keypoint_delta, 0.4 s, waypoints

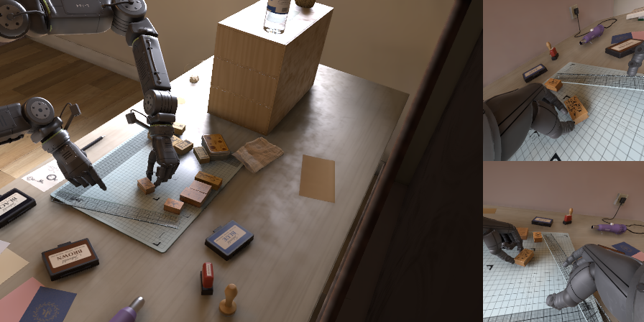R -241 736 863, 42 86 30, 58 0 -82, 37, tips 13 5 105, 13 74 106, 5 37 63, -8 34 55, -18 33 50. L -117 770 916, -27 93 -23, -63 0 78, 7, tips 13 -26 104, 13 -53 105, 5 -37 63, -8 -34 55, -18 -33 50. Camera 789, 9 59 80, 99 -15 0

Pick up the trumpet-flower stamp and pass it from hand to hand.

Rt500500500i500500500m500500501r500500500l500500500 L451503483485492490493493484t500500500i500500501m500500500r500500499l500500499
